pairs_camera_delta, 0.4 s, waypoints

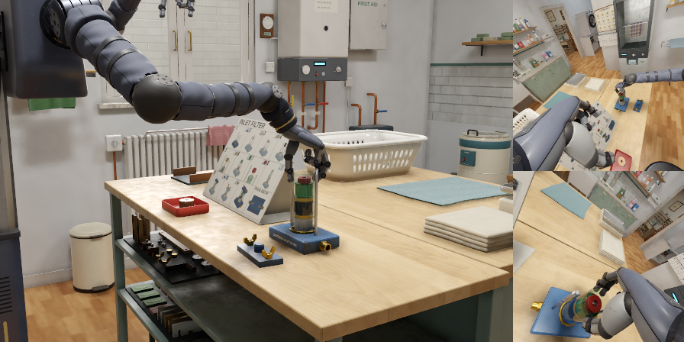R 121 14 1343, -1 99 17, 97 -3 24, 49, tips 18 10 124, 24 74 125, 6 74 125, -10 43 56, -22 41 51. L -231 -458 1581, -8 98 -16, -97 -4 23, 47, tips 15 -4 125, 15 -89 126, 6 -43 74, -10 -40 66, -21 -39 59. Camera 436, 0 -98 -19

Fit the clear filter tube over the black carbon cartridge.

R: position x=+1 y=+4 z=+2 rotation rx=-1.0 ry=-0.1 rz=+0.5 grip=-15 thumb thumb_x=+1 thumb_y=+29 thumb_z=-5 index index_x=-2 index_y=-15 index_z=-3 middle middle_x=+0 middle_y=-13 middle_z=-4 ring ring_x=+0 ring_y=+0 ring_z=+0 little little_x=+0 little_y=+0 little_z=+0 | L: position x=+0 y=+0 z=+0 rotation rx=+0.0 ry=-0.1 rz=+0.0 grip=+1 thumb thumb_x=+0 thumb_y=+0 thumb_z=+0 index index_x=+0 index_y=+1 index_z=+0 middle middle_x=+0 middle_y=+0 middle_z=+0 ring ring_x=+0 ring_y=-1 ring_z=+0 little little_x=+0 little_y=-1 little_z=+0
